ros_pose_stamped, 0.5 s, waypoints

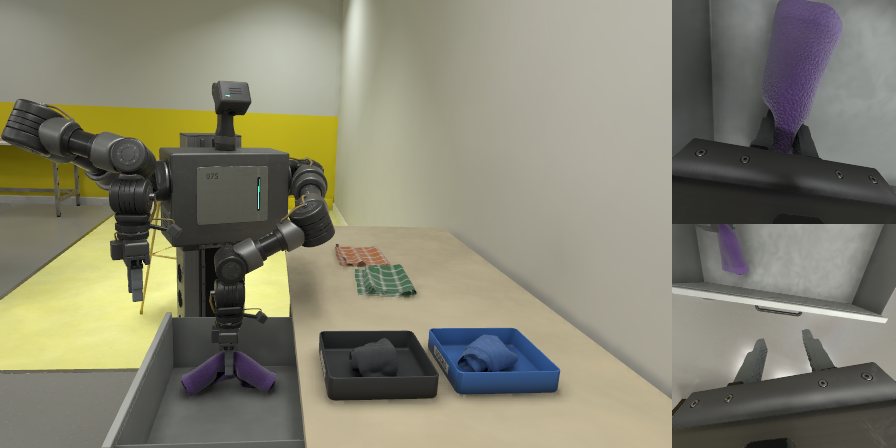R 483 -328 966, 0 0 -100, 100 0 0, 50. L 384 -89 691, 0 0 -100, 94 -34 0, 21. Base. Camera 1662 -484 1385, -86 47 -22, 47 88 5
right_pose: {position: {x: 0.4829, y: -0.3278, z: 0.9661}, orientation: {x: -0.707, y: -0.708, z: -0.002, w: 0.000}}
right_gripper: {position: 0.0498}
left_pose: {position: {x: 0.3841, y: -0.0886, z: 0.6907}, orientation: {x: -0.819, y: -0.573, z: 0.000, w: 0.001}}
left_gripper: {position: 0.0215}
base: {forward: 0.0000, left: 0.0000, turn_left: 0.000}

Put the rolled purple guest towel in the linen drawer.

right_pose: {position: {x: 0.4830, y: -0.3277, z: 0.9662}, orientation: {x: -0.707, y: -0.708, z: -0.001, w: 0.000}}
left_pose: {position: {x: 0.3653, y: -0.0806, z: 0.6611}, orientation: {x: -0.820, y: -0.572, z: 0.000, w: 0.001}}
left_gripper: {position: 0.0200}
base: {forward: 0.0000, left: 0.0000, turn_left: -0.001}
